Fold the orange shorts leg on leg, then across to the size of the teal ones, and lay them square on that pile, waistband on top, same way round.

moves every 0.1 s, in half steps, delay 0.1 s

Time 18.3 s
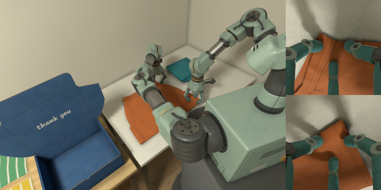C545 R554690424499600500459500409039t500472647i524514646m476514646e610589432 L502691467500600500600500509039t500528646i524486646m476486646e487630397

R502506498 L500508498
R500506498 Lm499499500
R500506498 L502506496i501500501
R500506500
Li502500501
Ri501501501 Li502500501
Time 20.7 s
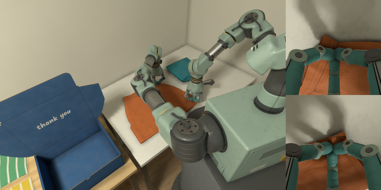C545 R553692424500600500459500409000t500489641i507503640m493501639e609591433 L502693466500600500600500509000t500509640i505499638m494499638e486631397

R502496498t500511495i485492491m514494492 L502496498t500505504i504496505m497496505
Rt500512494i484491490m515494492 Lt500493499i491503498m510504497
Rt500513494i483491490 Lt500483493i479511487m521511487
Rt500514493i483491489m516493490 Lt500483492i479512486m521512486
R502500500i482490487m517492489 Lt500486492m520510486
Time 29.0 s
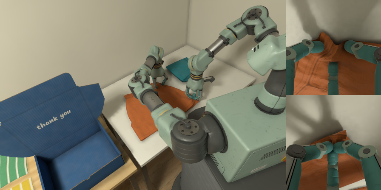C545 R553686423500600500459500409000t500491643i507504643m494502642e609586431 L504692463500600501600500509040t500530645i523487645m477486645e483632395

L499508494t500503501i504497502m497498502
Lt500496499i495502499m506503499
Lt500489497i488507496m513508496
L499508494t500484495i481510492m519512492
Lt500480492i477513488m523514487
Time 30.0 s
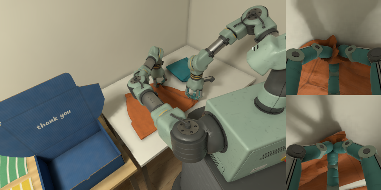C545 R553686423500600500459500409000t500491643i507504643m494502642e609586431 L504693462500600501600500509009t500516643i510495641m490495641e482632395

L500508496t500502502i503497503
Lt500503502i504497503m497498502
L500508496t500504502i504497503m497498502
Lt500506503i506496504m494496503
Lt500507503i509494504m491495503
L499508494t500507503i509494504m491495503
Lt500507503i510493504m491495503
L499508494t500507503i510493504m491495503
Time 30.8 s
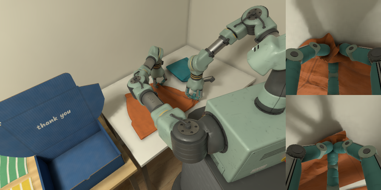C545 R553686423500600500459500409000t500491643i507504643m494502642e609586431 L504692462500600501600500509020t500520645i514492644m484491644e482632394

Lt500503502i506496503m496498503
Lt500499500i500500501m501501500
L499508494t500494498i493503498m507504498
Lt500490496i488506495m512507495
Lt500486493i482510490m517510490
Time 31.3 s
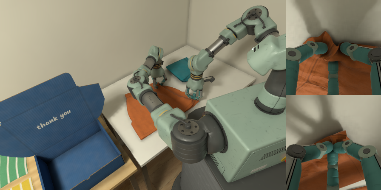C545 R553686423500600500459500409000t500491643i507504643m494502642e609586431 L504692462500600501600500509023t500520645i516491645m483490645e482632394

Lt500486494i483509490m517510490
L497504494t500485493i481510488m518510488
hold
Li482509489m517509490
L497506494t500489495i485508491m514508492
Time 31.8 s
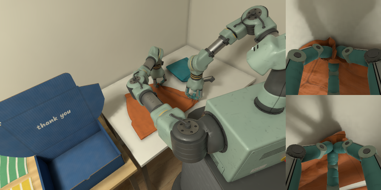C545 R553686423500600500459500409000t500491643i507504643m494502642e609586431 L504692462500600501600500509005t500512643i509496642m491496641e481633394

Lt500491496i487507493m512506494
Lt500493497i490505495m509505495
Lt500486493i483509489m516509489
Li482509488m517509489
L497508494t500478487i474514479m526514480
Lt500476484i471515475m528515476
L495506492i471516475
Lt500476484
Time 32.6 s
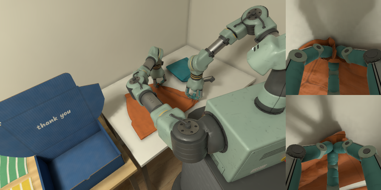C545 R553686423500600500459500409000t500491643i507504643m494502642e609586431 L504692461500600501600499509004t500512643i508496642m492496642e481633394

L495506492
hold
hold
L497508494
hold
L497506494
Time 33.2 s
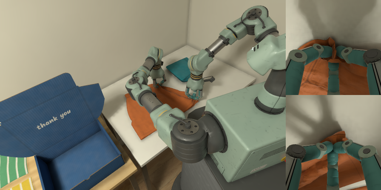C545 R553686423500600500459500409000t500491643i507504643m494502642e609586431 L503692461500600501600500509004t500512643i508496642m492496642e480633393

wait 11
R498490498 L498502496
R496484496 L497498494
R494474497 L497494494
R491472495 L497490494500498498500
R491468493 L497486494
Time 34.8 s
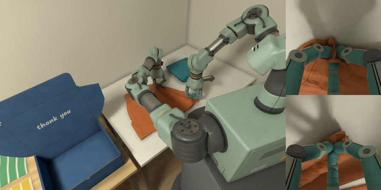C545 R552684423500600500459500409000t500491643i507504643m494502642e609585431 L503692461500600501600500509004t500511643i508496642m492496642e479632393

R489466493 L497482494
R487462493 L498480496502500498500m528516475
R485462493 L498478496
R483462492 L498478496502500498500
R481460492 L497476494502500498500
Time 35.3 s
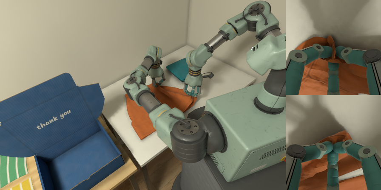C545 R550678422500600500459500409000t500491643i507504643m494502642e608581429 L502689460502600501599498510004t500511643i508496642m492496642e478631393

R481460490 L497478494
R479460488 L497478494502500498500
R478460486 L495480494502500496500
R476460486 L495480492504498496500
R476460484 L493480493504500496500
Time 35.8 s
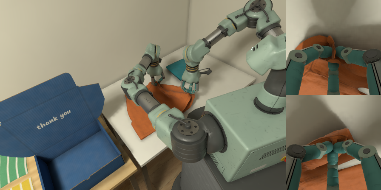C545 R545670420500600500459500409000t500491643i507504643m494502642e606576426 L501685459504600502599496510004t500511643i508496642m492496642e475629392

R472460483 L495480492504500496500
R472462481 L493482493503500494500
R472466481 L493482493503500494500
R472468481 L493482493503500494500
R472470481 L493482493504500496500
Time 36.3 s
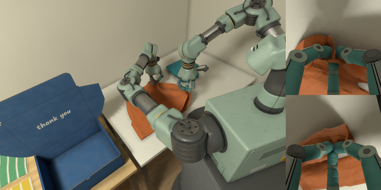C545 R539662417500600500459500409000t500491643i507504643m494502642e602572423 L500682458508600505599492510004t500511643i508496642m492496642e472629389

R474474481 L493484493504500496500
R474476481e474490485 L493486491504500496500
R474478481e474490485 L493488493504500496500
R474480481 L493488493
R474482481 L495488492504500498500
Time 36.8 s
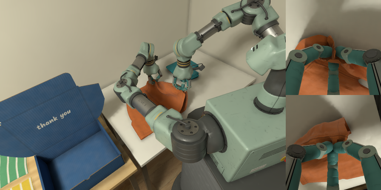C545 R533657414500600500459500409000t500491643i507504643m494502642e597568419 L498679457511599507599488510004t500511643i508496642m492496642e468629387

R476484484 L495488492502500498500
R480488484 L495490492502500496500
R482490486 L495492494
L498494496502500498500
R495494494
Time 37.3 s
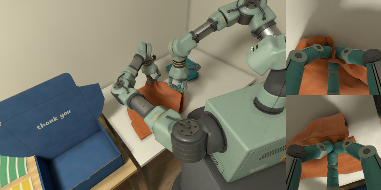C545 R528655410500600500459500409000t500491643i507504643m494502642e592567417 L497678456514599508599486509004t500511643i508496642m492496642e466628385

hold
L504496498
hold
hold
L502496498
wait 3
B500501500
B499502500
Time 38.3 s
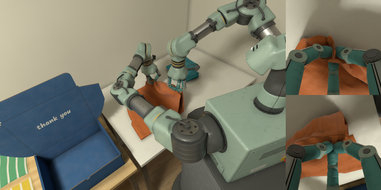C545 R527654410500600500459500409000t500491643i507504643m494502642e591567416 L496678456514599509598485509004t500511643i508496642m492496642e465629385

B499504500
B498505500
B498507500
B498507500
B498508500
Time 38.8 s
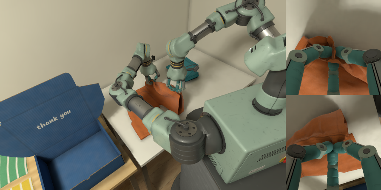C545 R526654409500600500459500409000t500491643i507504643m494502642e590567415 L495678455514599509598485509004t500511643i508496642m492496642e463629383

B497509500
B497510500
B497510500
B497510500
B496511500
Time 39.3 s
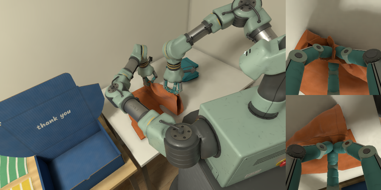C545 R522654406500600500459500409000t500491643i507504643m494502642e586567413 L491678452514599509598485509004t500511643i508496642m492496642e460629381

B496511500
B497511500
B497511500
B497511500
B497510500
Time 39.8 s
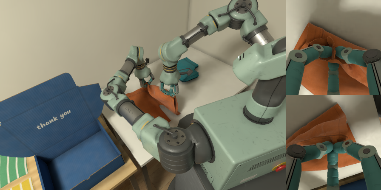C545 R517654403500600500459500409000t500491643i507504643m494502642e581567410 L486677449514599509598485509004t500511643i508496642m492496642e455629378

B497509500
B497509500
B497508500
B498507500
B498506500
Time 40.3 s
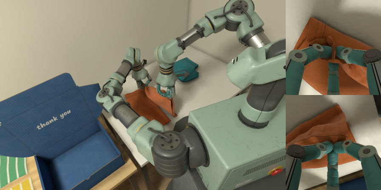C545 R513654400500600500459500409000t500491643i507504643m494502642e577567407 L482678446514599509598485509004t500511643i508496642m492496642e451629375

B499505500
B499504500
hold
B499501500
hold
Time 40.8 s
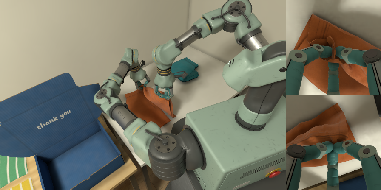C545 R511654399500600500459500409000t500491643i507504643m494502642e575567405 L480678445514599509598485509004t500511643i508496642m492496642e449629374

B500501500
B500502500
B499503500
B499503500
B499504500
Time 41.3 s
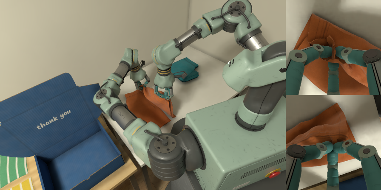C545 R510654399500600500459500409000t500491643i507504643m494502642e575567405 L480678445514599509598485509004t500511643i508496642m492496642e448629373

B499504500
B498504500
B498505500
B498505500
B499506500
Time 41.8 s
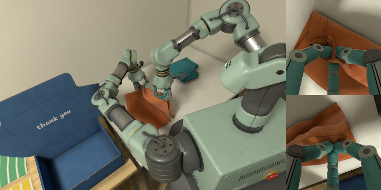C545 R509654397500600500459500409000t500491643i507504643m494502642e573567404 L478678444514599509598485509004t500511643i508496642m492496642e447629372

B499505501
B499506500
B498505500
B498505500
B498505500
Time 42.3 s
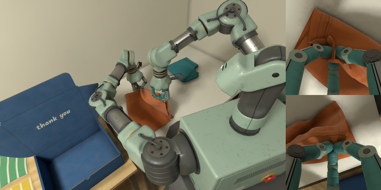C545 R506654396500600500459500409000t500491643i507504643m494502642e570567402 L476678442514599509598485509004t500511643i508496642m492496642e444629371

B499505500
B499504500
B499503500
B499503500
hold
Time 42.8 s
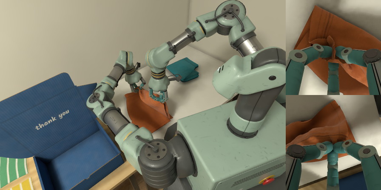C545 R504654394500600500459500409000t500491643i507504643m494502642e569567401 L473678441514599509598485509004t500511643i508496642m492496642e442629369

hold
hold
hold
hold
R497500494 L502498496502500498500
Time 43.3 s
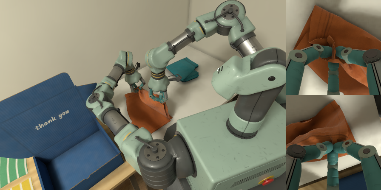C545 R504654394500600500459500409000t500491643i507504643m494502642e568567401 L473678440514599509598485509004t500511643i508496642m492496642e442629369

R491504489 L500498496504500496500
R484508484502500498500 L498500496506500495500
R480510482 L496500496505500493500
R478512480 L495502494505500493500
R478514480502500498500 L495502494505500491500
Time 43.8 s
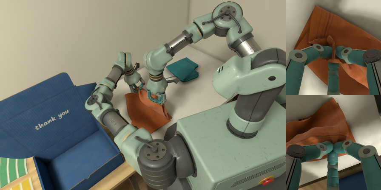C545 R502656392501600501459501409000t500491643i507504643m494502642e565568400 L473678440516598511598483509004t500511643i508496642m492496642e440630367

R476516480504500498500 L497502494507500491500
R476518478504500496500 L498502496507500491500
R476520478e461526492 L495504494509500491500
R475520476502500498500e464536500 L495504494509500489500
R474522479502500498500e466540502 L495506494509500489500
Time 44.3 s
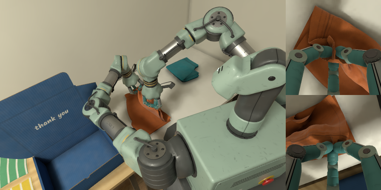C545 R496660388504600502459504409000t500491643i507504643m494502642e557570397 L472679440522596516597476508004t500511643i508496642m492496642e437633364

R474524479504500498500e464544500 L495506494509500489500
R476526478504500496500e464548500 L495506494509500489500
R476526478504500496500e464554502 L493506495509500489500
R478528480504500496500e466554502 L495506494509500487500
R478530480504500496500e466550498 L495506494509500489500
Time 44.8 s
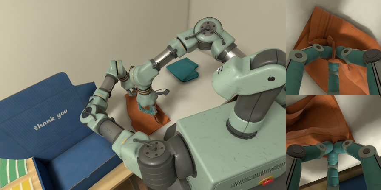C545 R490665384506600504459506409000t500491643i507504643m494502642e550579396 L470681439530593522594468506004t500511643i508496642m492496642e434638359

R478532480504500496500e465552496 L496508496509500489500
R480532482504500496500e467552495 L496506496509500489500
R482534482504500496500e467552493 L496506496509500489500
R482534484e469552493 L495508494507500489500
R484532484504500498500e473554495 L498508496507500489500
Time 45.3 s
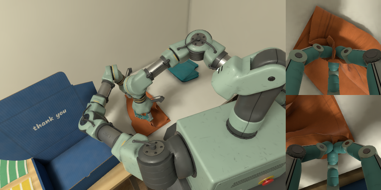C545 R486672381510599507459510409000t500491643i507504643m494502642e543589396 L469683439538588527591460504004t500511643i508496642m492496642e432643355

R486532485 L498508496507500491500
R489534487 L498506496507500491500
R489534489e484548498 L498506496507500491500
R491534489e486552499 L498506496505500491500
R491530491e490550501 L498506498505500493500
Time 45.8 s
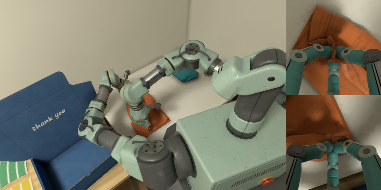C545 R482680378511599508459512410000t500491643i507504643m494502642e539597394 L468685438544584531588453502004t500511643i508496642m492496642e431647351

R495528492e490542499 L500506498505500493500
R495524494 L500502498
R497516494
L502498498
hold
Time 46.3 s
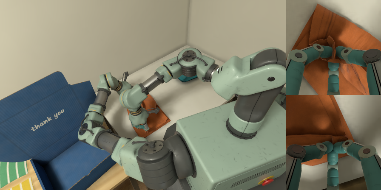C545 R480686377511599508459512410000t500491643i507504643m495502642e537605394 L468686438548581534586449500004t500511643i508496642m492496642e431650349

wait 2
Rt500523484i471483473m527486476 Lt500477485m527515476
Rt500516490i478487483m520490485 L502496500t500484490i479511484m520511485
R504496498t500500499i497498497m502500499 L502494500t500500499i497501498m502501498
Rt500491503i509505503m490507504 L502492498t500510503i509494504m491494504
R502494498t500484503i516509504m483512505 L502490498t500516503i516490504m484490504
Rt500489503i513507504m486510505 L500488496498500502500t500512503i514491504m486492504
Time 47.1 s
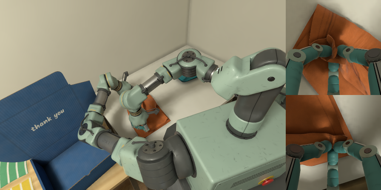C545 R480686377511599508459512410008t500486645i510506644m491505643e537605394 L468686438548581534586449500014t500517645i512493644m488493644e431650349

R500492498t500489501i512507502m488508502 L500488496496500504500t500511502i512493502m488493502
R500492498498500502500t500497500i504502500m496502500 L497486494t500504501i504497501m495497501
R500490496496500504500t500493500i506504500m494503500 L497486494497500506500t500506500i505497500m495497500
R500490496t500497500i503502500m497501500 L495484494497500506500t500503500i503498500m498499500
R499488494497500506500t500493500i506504500m494503500 L495484494497500506500t500506500i505497500m495497500
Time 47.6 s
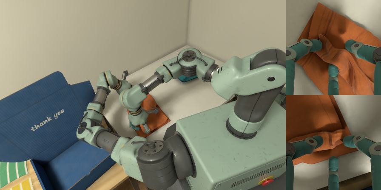C545 R480685377510599507459510409040t500471647i524514647m476514647e537605394 L467684437545583532588452501045t500531647i526485647m473485647e430648349

R498486496497500506500t500497500i503502500m497502500 L495484492496500504500t500503500i503498500m497498500
R495484494497500506500t500494500i506503500m494503500 L493480491496500504500t500504500i504498500m496497500
R493482493496500504500t500497500i503502500m497502500 L491478489496500504500
R493482491496500504500t500495500i504502500m496503500 L491478491497500506500t500503500i503498500m497499500
R493480491496500504500t500497500 L493480491496500504500
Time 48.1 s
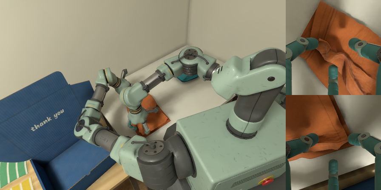C545 R478683376506600505459507409054t500464647i530518647m470518647e538604396 L465680436542585530589455502057t500537647i531482647m469481647e429644350

Ri502501500m498501500 L497484494
L500490496
hold
hold
hold
hold
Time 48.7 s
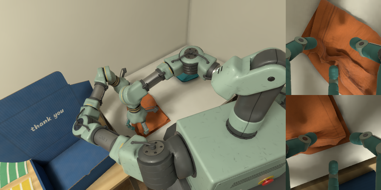C545 R477681375505600503459505409060t500462647i533519647m467519647e539603396 L464679435541586529590456503060t500538647i533481647m467481647e428642350

hold
L502496500
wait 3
R504486498 L497494494498500502500
R506476495498500502500 L489490491498500504500
R507464493 L480486486497500506500
R511460491 L476482484497500506500
R513456489 L476478482495500507500
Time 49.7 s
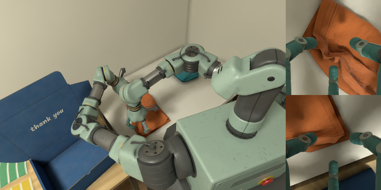C545 R478677374504600503459504409060t500462647i533519647m467519647e540601396 L461677434539588528591458503060t500538647i533481647m467481647e427641350

R517454488498500502500 L476476482495500507500
R519452488 L478474484493500509500
R523450488498500502500 L478472484493500511500
R525450487498500502500 L480472486491500513500
R529452487498500502500 L482468486491500513500
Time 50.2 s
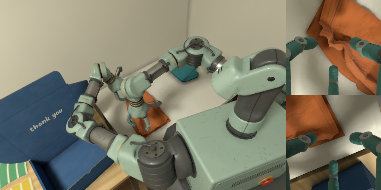C545 R481668372503600502459503409060t500462647i533519647m467519647e543594397 L456673431534591524593464505060t500538647i533481647m467481647e425635349

R531454485498500502500 L485468488491500513500
R533456487498500502500 L487468489491500513500
R533460487 L489470491491500513500
R533464489498500502500 L491470493491500513500
R531470489 L495474494493500511500
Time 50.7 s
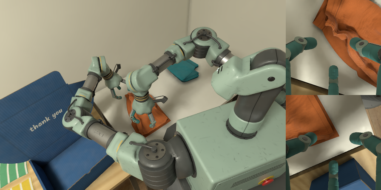C545 R487659369501600501459501409060t500462647i533519647m467519647e548587399 L452668428525595518596473507060t500538647i533481647m467481647e424628350

R527474491 L497476494495500509500
R519482492
hold
hold
hold
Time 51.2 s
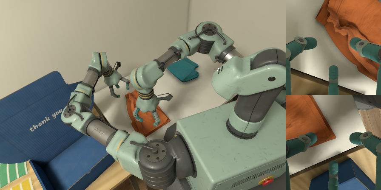C545 R491656368500600500459500409060t500462647i533519647m467519647e552582400 L451664428521596516597477508060t500538647i533481647m467481647e424624351

hold
R503502508 L510498501498500502500t500499500i500501500
R504508516t500499500i501500500m499501500 L516500502496500504500i499501500m501500500
R502514524 L523504506
R503518528i501501500 L525508507495500507500t500498499i498501499m502501499
R501522530m499500500 L527510507495500507500t500499500m501501500
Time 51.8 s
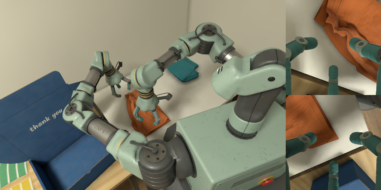C545 R491657371500600500459500409061t500461647i533519647m467520647e552584401 L453665428519597514597479508059t500537647i532482647m468481647e425623353

R502524534t500499500i501501500m499500500 L529512509495500509500t500499500m501501500
R502528534 L529512509495500509500e525508528
R502530536t500499500i502501500m499501500 L533514511495500509500t500499500m501500500
R502532536t500499500m499501500 L533516513493500509500t500495499i495503499m506503499
R502534536t500498500m498501500 L535518512493500509500t500498500i498501501m502501500
